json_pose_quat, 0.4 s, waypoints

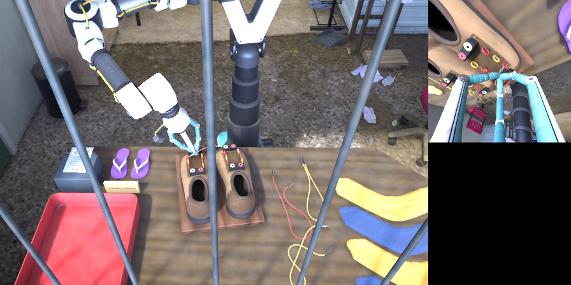R 450 -268 918, -7 30 -95, -97 -24 0, 1, tips 0 -9 199, 4 4 199, -6 4 199. Base. Camera 1298 -305 1835, -69 8 -72, 14 99 -2
{"arm": {"position": [0.450, -0.268, 0.918], "rotation": [0.097, -0.777, 0.609, 0.123], "gripper": 0.001, "thumb": [0.000, -0.009, 0.199], "index": [0.004, 0.004, 0.199], "middle": [-0.006, 0.004, 0.199]}, "base": [0.000, 0.000, 0.000]}

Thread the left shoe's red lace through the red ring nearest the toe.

{"arm": {"position": [0.454, -0.277, 0.911], "rotation": [0.093, -0.752, 0.643, 0.108], "gripper": 0.000, "thumb": [0.000, -0.002, 0.197], "index": [-0.003, -0.002, 0.195], "middle": [0.000, 0.000, 0.196]}}
